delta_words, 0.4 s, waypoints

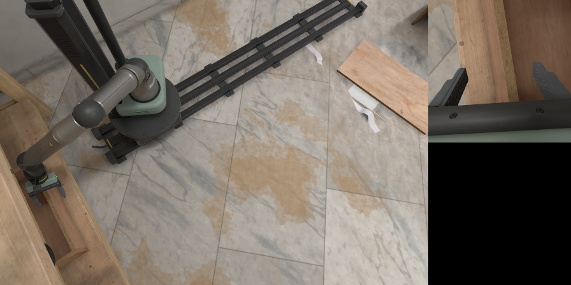R -688 1189 132, 6 81 -58, -83 -28 -48, 88. Base. Camera 1586, 2 95 32, 100 -3 0

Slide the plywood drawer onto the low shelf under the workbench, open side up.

R right 50 up 14 away 74 tipnear 6 tipright 1
